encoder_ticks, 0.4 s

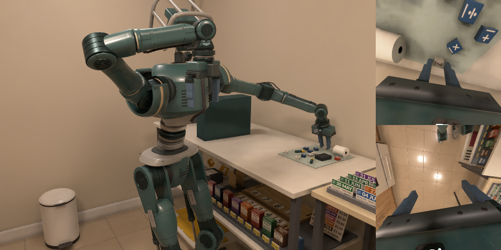R joints 147 55 -115 115 -53 98 -124, 342 -237 397, 0 0 -100, 0 100 0, 110. L joints 56 67 -73 44 76 -60 56, 433 708 28, 9 29 -95, -97 26 -1, 30. Torso joints 470. Base. Camera 928 -991 562, -63 73 -24, 76 65 -2
3715,2673,736,3360,1445,3163,636,110,2687,2814,1219,2552,2915,1368,2687,30,470,0,0,2048

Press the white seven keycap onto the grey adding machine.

3715,2673,736,3360,1445,3163,636,110,2680,2807,1220,2541,2917,1376,2683,30,470,0,0,2048
